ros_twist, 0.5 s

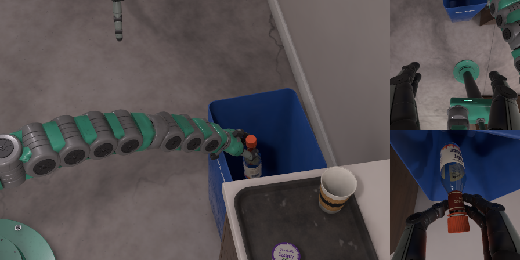R 959 115 675, 69 25 -68, -34 94 0, 17, tips 0 -17 144, 12 20 146, -12 15 146. L 572 265 1123, 0 0 -100, 0 -100 0, 126, tips 0 75 145, 12 -74 147, -12 -74 147. Camera 626 -1018 2362, 8 58 -81, 100 -9 3

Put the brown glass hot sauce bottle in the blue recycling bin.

right_twist: {linear: {x: 0.001, y: 0.000, z: -0.106}, angular: {x: 0.00, y: 0.00, z: 0.00}}
right_gripper: {position: 0.002}
right_thumb: {thumb_x: 0.000, thumb_y: 0.000, thumb_z: 0.000}
right_index: {index_x: 0.000, index_y: 0.000, index_z: 0.000}
right_middle: {middle_x: 0.000, middle_y: 0.000, middle_z: 0.000}
left_twist: {linear: {x: 0.000, y: 0.000, z: 0.000}, angular: {x: 0.00, y: 0.00, z: 0.00}}
left_gripper: {position: 0.126}
left_thumb: {thumb_x: 0.000, thumb_y: 0.000, thumb_z: 0.000}
left_index: {index_x: 0.000, index_y: 0.000, index_z: 0.000}
left_middle: {middle_x: 0.000, middle_y: 0.000, middle_z: 0.000}
